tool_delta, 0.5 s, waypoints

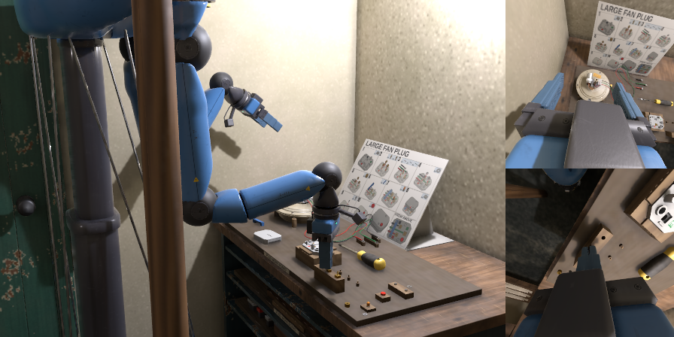R 173 563 1350, 0 100 0, 35 0 94, 2. L 53 290 1890, 70 64 32, 41 0 -91, 94. Base. Camera 638, 0 23 97, 100 2 0

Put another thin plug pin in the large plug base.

R502507470500500500498 B500500500
